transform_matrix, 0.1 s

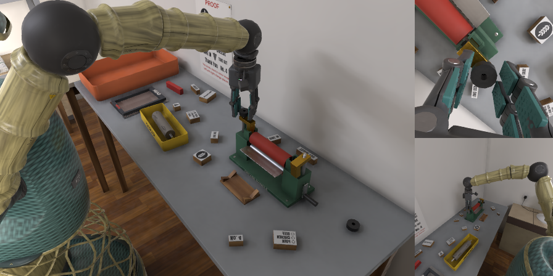R 718 162 177, 0 1 -100, -94 35 1, 38. Camera 692 -680 722, -9 79 -61, 100 6 -6
matrix: -0.352 -0.936 -0.003 0.718 -0.936 0.352 0.010 0.162 -0.008 0.006 -1.000 0.177; gripper: 0.038

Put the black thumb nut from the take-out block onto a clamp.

matrix: -0.382 -0.924 -0.005 0.719 -0.924 0.382 0.012 0.164 -0.009 0.010 -1.000 0.177; gripper: 0.043
